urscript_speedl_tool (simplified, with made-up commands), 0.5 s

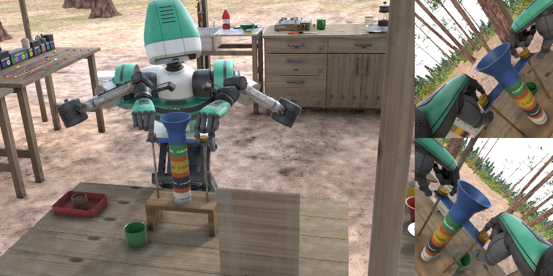R -219 589 1491, 5 93 -37, 12 -37 -92, 28, tips 15 17 124, 15 77 126, 6 43 74, -10 40 66, -22 39 59. L -45 588 1445, -22 93 -30, 55 37 75, 28, tips 15 -17 124, 15 -77 125, 6 -43 74, -10 -40 66, -21 -39 59. Base. Camera 921, -2 37 93, 100 6 0

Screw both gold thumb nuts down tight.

right: speedl(in_tool([0.000, 0.000, 0.000, 0.00, 0.00, 0.00]), a=5)
right: rq_move(180)
right: set_thumb([0.000, 0.000, 0.000])
right: set_index([0.000, 0.000, 0.000])
right: set_middle([0.000, 0.000, 0.000])
right: set_ring([0.000, 0.000, 0.000])
right: set_little([0.000, 0.000, 0.000])
left: speedl(in_tool([0.000, 0.000, 0.000, 0.00, 0.00, 0.00]), a=5)
left: rq_move(180)
left: set_thumb([0.000, 0.000, 0.000])
left: set_index([0.000, 0.000, 0.000])
left: set_middle([0.000, 0.000, 0.000])
left: set_ring([0.000, 0.000, 0.000])
left: set_little([0.000, 0.000, 0.000])
set_base([0.000, -0.001, 0.000])
